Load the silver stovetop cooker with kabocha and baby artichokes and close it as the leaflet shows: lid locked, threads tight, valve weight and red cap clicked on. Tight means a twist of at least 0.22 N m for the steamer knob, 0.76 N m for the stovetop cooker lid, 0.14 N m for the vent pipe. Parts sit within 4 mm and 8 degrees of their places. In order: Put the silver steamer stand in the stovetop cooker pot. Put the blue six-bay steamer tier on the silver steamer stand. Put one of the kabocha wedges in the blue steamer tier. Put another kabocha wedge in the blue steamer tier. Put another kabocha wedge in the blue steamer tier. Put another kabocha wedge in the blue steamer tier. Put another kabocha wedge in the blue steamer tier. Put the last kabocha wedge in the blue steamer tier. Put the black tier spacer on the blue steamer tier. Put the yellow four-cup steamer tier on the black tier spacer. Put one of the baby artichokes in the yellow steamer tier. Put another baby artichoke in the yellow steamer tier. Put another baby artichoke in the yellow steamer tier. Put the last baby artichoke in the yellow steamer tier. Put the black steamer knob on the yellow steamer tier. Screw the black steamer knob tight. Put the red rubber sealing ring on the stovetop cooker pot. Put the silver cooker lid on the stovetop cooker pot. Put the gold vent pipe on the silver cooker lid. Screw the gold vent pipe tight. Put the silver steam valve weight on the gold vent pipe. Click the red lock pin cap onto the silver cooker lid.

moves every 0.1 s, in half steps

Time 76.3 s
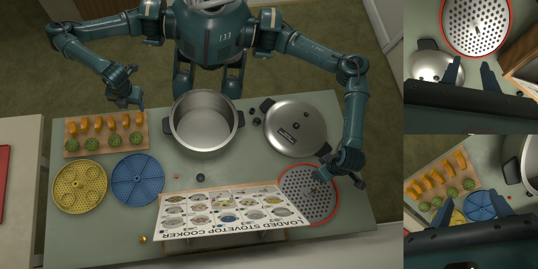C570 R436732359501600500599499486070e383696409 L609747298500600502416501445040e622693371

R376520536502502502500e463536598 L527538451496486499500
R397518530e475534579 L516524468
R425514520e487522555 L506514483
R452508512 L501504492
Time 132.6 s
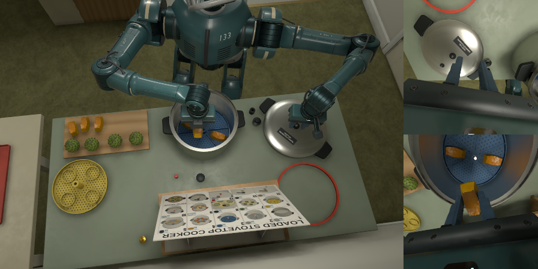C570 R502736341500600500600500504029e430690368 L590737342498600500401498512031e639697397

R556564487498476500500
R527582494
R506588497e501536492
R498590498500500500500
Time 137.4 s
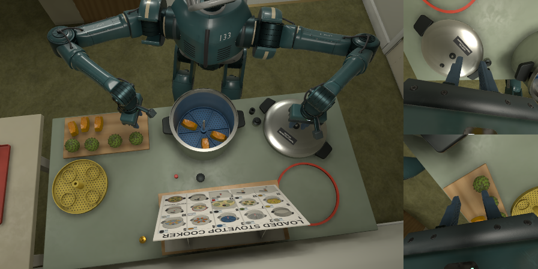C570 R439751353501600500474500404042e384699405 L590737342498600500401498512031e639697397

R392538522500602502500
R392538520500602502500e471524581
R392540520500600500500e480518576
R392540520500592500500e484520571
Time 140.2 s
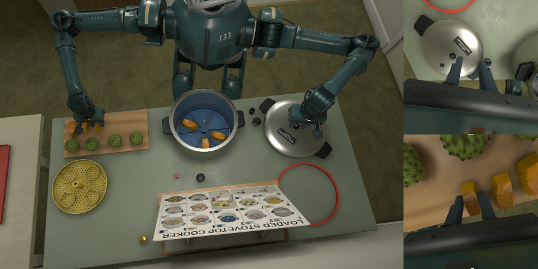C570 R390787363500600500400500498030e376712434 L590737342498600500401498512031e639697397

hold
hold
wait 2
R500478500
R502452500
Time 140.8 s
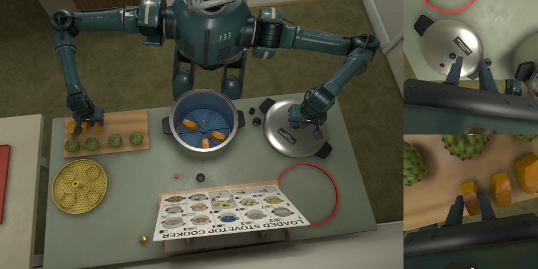C570 R390784363500600500400500498030e376712434 L590737342498600500401498512031e639697397

R514420502
R530400504
R560398504500498500500
R586406506
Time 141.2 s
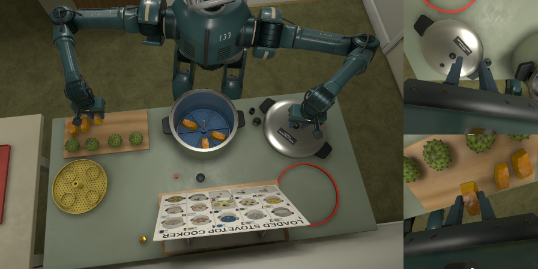C570 R399765364500600499400500498030e376710436 L590737342498600500401498512031e639697397

R606418508502498500500
R616428510502496500500e507466450
R622438508
R626444509
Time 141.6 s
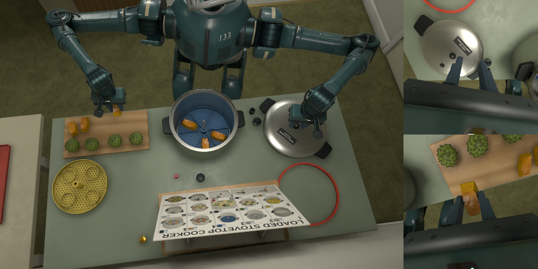C570 R423749366499600499400499496030e377704427 L590737342498600500401498512031e639697397

R628452509500496498500
R630454509
R632458510500496498500e549442404
R634462508e564438400
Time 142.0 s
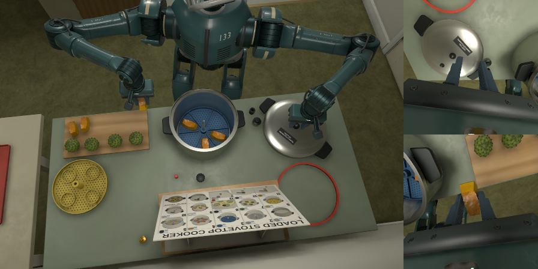C570 R450740368499600499400499493030e384694408 L590737342498600500401499512031e639697397

R636468508502496498500e578438402
R638474509
R638480509500498498500
R638488511500498498500
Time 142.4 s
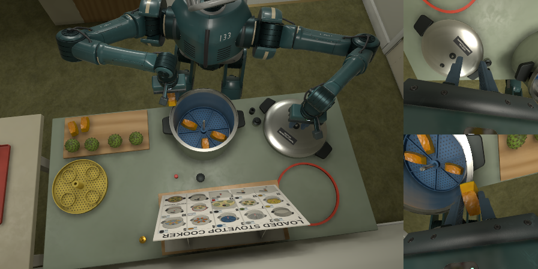C570 R479735370499600500400499491030e403682388 L590737342498600500401498512031e639697397

R634502510500496498500
R626518509
R596544505e591496454
R560566504
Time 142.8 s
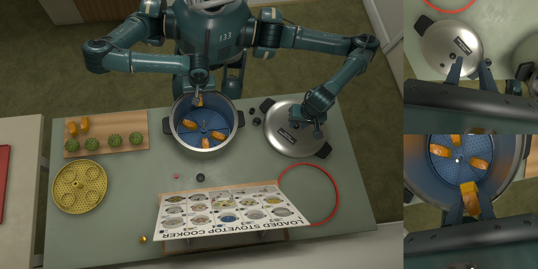C570 R501740371499600500401499489030e426677374 L590737342498600500401498512031e639697397

R528580502
R512588500
R504590499
R502584500
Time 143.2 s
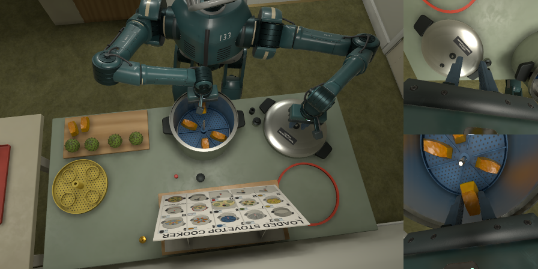C570 R504759371500600501401500489030e431685369 L590737342498600500401498512031e639697397

R500564500
R500542500
R500520500
hold
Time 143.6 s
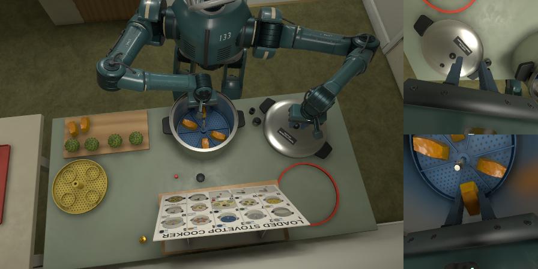C570 R504767371500600500401500489030e432690367 L590737342498600500401498512031e639697397

R500500500
hold
R500502500
R500518500
R500536500498500500500
R500554500
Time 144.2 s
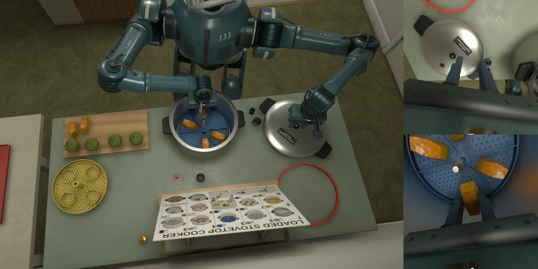C570 R504770371500600500401500489030e433692366 L590737342498600500401498512031e639697397

R500562500
R500552500
R502536500
R500522500
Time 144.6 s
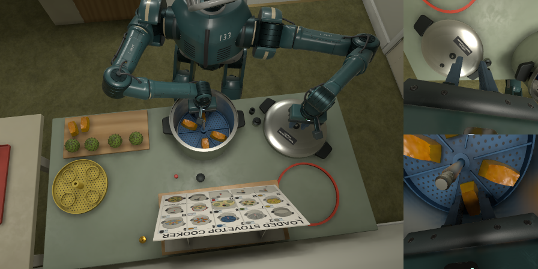C570 R504781371500600499401500489030e435698364 L590737342498600500401498512031e639697397

R500514500e502500498
hold
R500502498500500500510
R500500500500500500509
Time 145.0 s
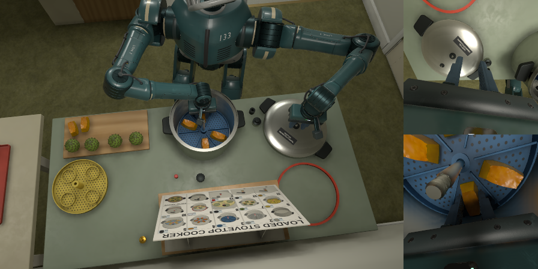C570 R504783371500600499401500489030e436698364 L590737342498600500401498512031e639697397

R500500500
hold
hold
hold
R500476500
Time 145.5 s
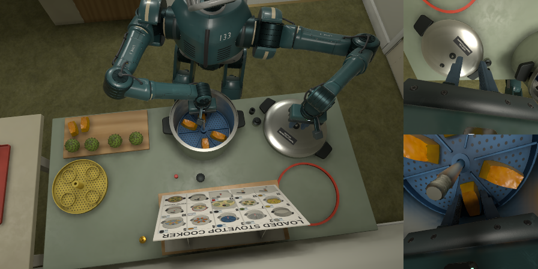C570 R504783371500600500401500490039e436698364 L590737342498600500401498512031e639697397

R500448500
R500420500
R498400500
R500388500
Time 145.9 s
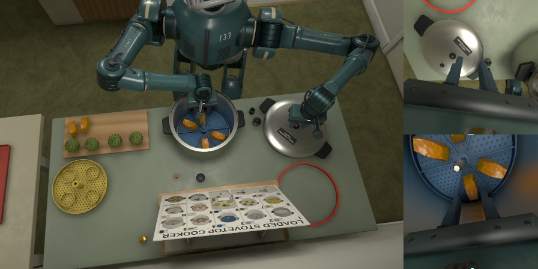C570 R504764371500600499401500489039e432690367 L590737342498600500401498512031e639697397

R498388502
R492394499
R480404497500500500504
R446428497
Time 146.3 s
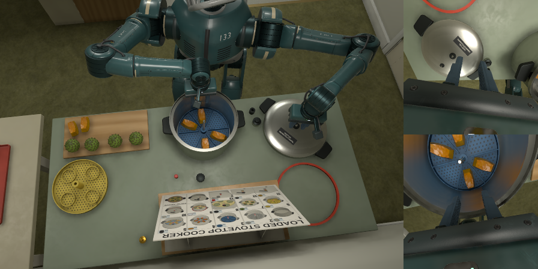C570 R501743371501600499401501489043e427680372 L590737342498600500401498512031e639697397

R410452494
R380482492e388512564
R364502490e381528577
R358518489502500502500e384544585
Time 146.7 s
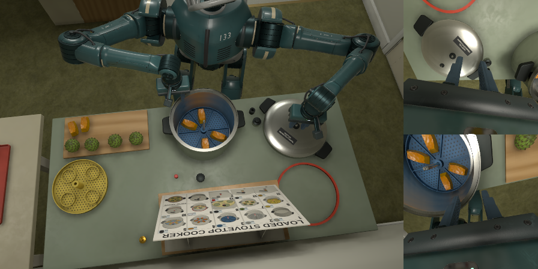C570 R475739369501600499401501489043e405682386 L590737342498600500401498512031e639697397

R358526489e395554593
R360534491e408558601
R362536491
R362540491
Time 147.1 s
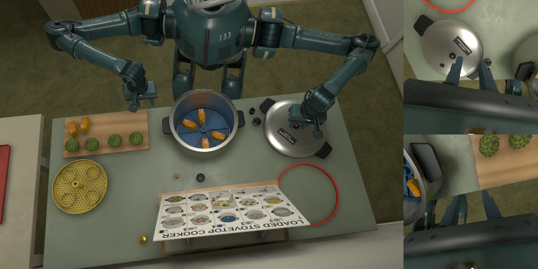C570 R446746367501600499401501489043e385694407 L590737342498600500401498512031e639697397

R360542489
R362544489
R362546487
R362548487
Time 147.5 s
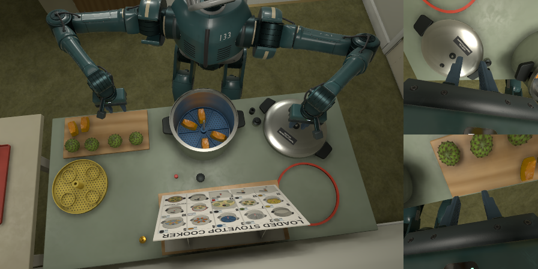C570 R417755365501600499401501489043e377705427 L590737342498600500401498512031e639697397

R362548489
R362548489
R366548490
R380544490
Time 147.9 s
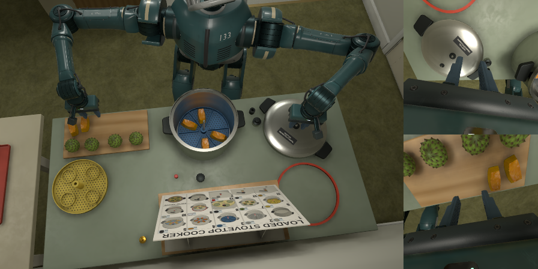C570 R389765363501600499401501489043e376710437 L590737342498600500401498512031e639697397

R398536490
R426526492500500502500
R452518496
R476510497
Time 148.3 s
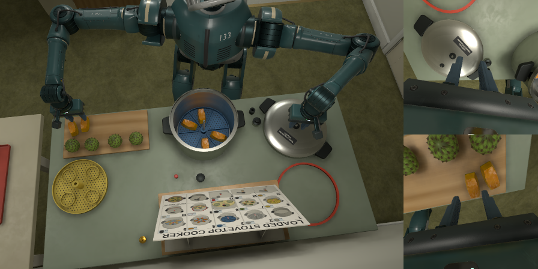C570 R375770362501600499401501489043e376711438 L590737342498600500401498512031e639697397

hold
hold
hold
R500520500500496500497
R502540500502494500500
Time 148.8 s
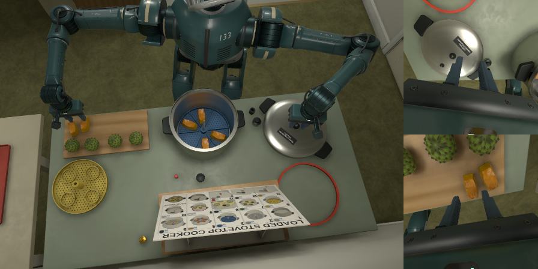C570 R375771362500600499401500488041e376711437 L590737342498600500401498512031e639697397

R502558500
R502564500
R500556500
R498540500e501498492 Le500502500
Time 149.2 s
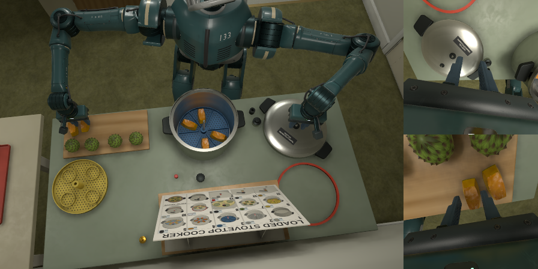C570 R375784362500600500401500487040e376712435 L590737342498600500401498512031e639697397

R498524500e501496494
R500512498
R502508500
hold
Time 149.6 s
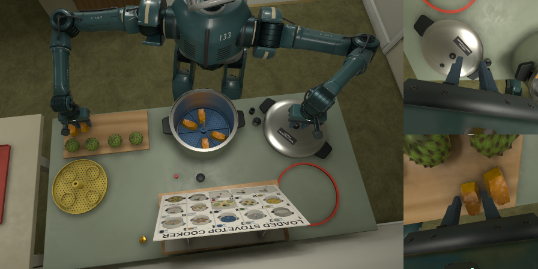C570 R375787362500600500401500487040e376712434 L590737342498600500401498512031e639697397

hold
R500498500500500500481
hold
R500500500
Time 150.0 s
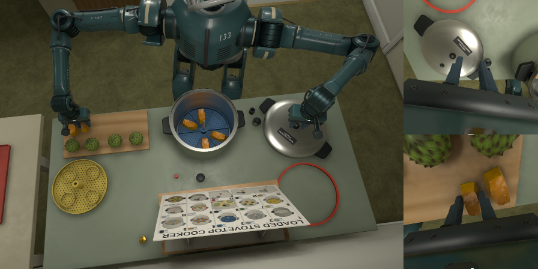C570 R375787362500600500401500487030e376712434 L590737342498600500401498512031e639697397

hold
hold
hold
R500478500
R502454500
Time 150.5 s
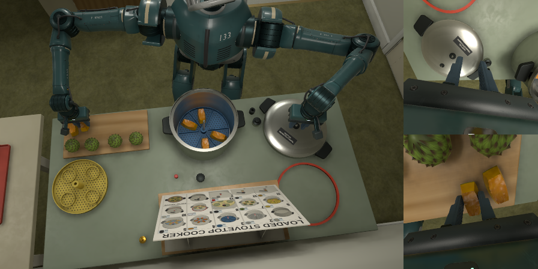C570 R375784362500600500401500487030e376711435 L590737342498600500401498512031e639697397

R514424500
R530408502500504500500
R563406500500510500500
R591412502500516500500
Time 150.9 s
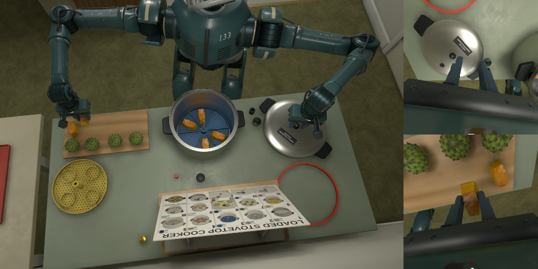C570 R384766363500600499400500491030e376710437 L590737342498600500401498512031e639697397

R611424503500522500500
R619436502500528500500
R625444501502530498500e504474456
R627450503502532498500e507466445
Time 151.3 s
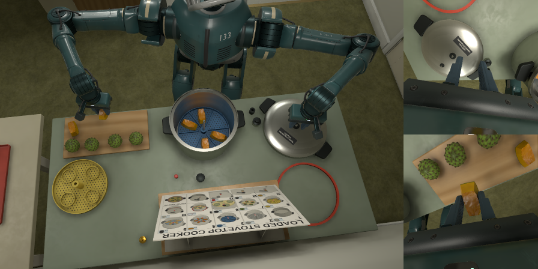C570 R409752363500600500401500511030e376707432 L590737342498600500401498512031e639697397

R629454503500532498500e513460437
R631458504500532498500
R631462502500532498500
R633466502500534498500
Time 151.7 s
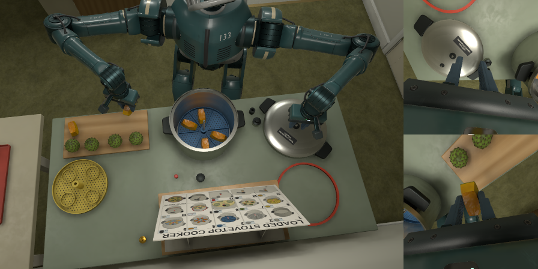C570 R436744364500600500406500534030e380698416 L590737342498600500401498512031e639697397

R635468502500534498500e553444404
R637470502500534498500e565438404
R637474502500532498500e579440406
R637476502500532498500e591444409 L500500500
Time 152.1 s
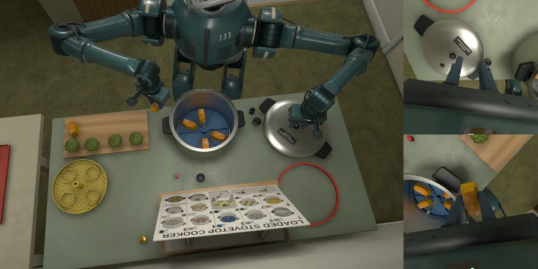C570 R465737364499600500417499556030e394686396 L590737342498600500401498512031e639697397

R637480500500532498500e602448419
R639484501500534498500e611450428
R639490503500532498500
R639496503500528498500
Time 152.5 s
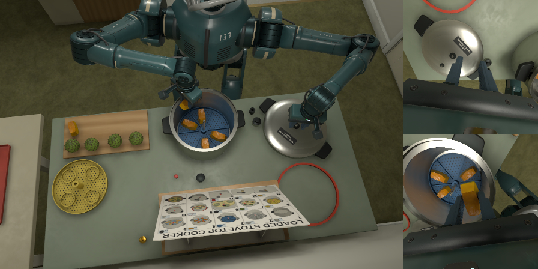C570 R493734365499600500432499573030e417675380 L590737342498600500401498512031e639697397

R635510502499524496500
R623524502499518496500
R595546501500510498500
R561564500500506498500
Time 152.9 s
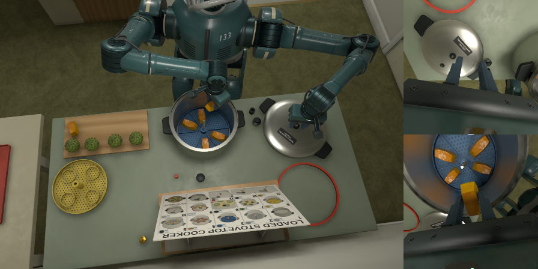C570 R516741365499600500440500580030e441673372 L590737342498600500401498512031e639697397

R531580498
R512588500500500498500
R504588501
R500580500
